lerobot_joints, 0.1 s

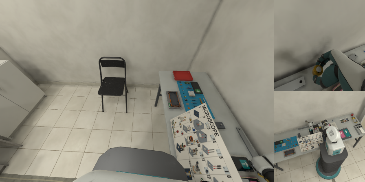R joints -25 56 69 18 -63 146, 167 -752 65, 25 -24 -94, -69 -72 0, 28, tips 15 23 124, 24 66 125, 6 67 125, -10 41 61, -22 40 54. Torso joints 444. Base. Camera 67 1 783, 65 7 -76, 10 -99 0
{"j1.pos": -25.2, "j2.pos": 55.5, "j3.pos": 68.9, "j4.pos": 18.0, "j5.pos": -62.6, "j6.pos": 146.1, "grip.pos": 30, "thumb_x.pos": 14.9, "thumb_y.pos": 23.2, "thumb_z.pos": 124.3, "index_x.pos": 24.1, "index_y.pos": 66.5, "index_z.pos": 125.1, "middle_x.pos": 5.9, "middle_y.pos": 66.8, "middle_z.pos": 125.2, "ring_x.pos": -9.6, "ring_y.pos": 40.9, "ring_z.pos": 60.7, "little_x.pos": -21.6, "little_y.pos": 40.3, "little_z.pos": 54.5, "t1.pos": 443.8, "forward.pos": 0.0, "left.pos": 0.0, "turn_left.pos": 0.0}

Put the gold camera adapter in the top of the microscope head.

{"j1.pos": -33.0, "j2.pos": 64.0, "j3.pos": 78.8, "j4.pos": 23.7, "j5.pos": -64.5, "j6.pos": 150.1, "grip.pos": 14, "thumb_x.pos": 14.9, "thumb_y.pos": 30.7, "thumb_z.pos": 123.3, "index_x.pos": 23.7, "index_y.pos": 63.9, "index_z.pos": 124.6, "middle_x.pos": 5.9, "middle_y.pos": 62.8, "middle_z.pos": 124.2, "ring_x.pos": -10.5, "ring_y.pos": 41.9, "ring_z.pos": 59.2, "little_x.pos": -21.3, "little_y.pos": 40.3, "little_z.pos": 54.3, "t1.pos": 443.9, "forward.pos": 0.0, "left.pos": -0.1, "turn_left.pos": 0.0}
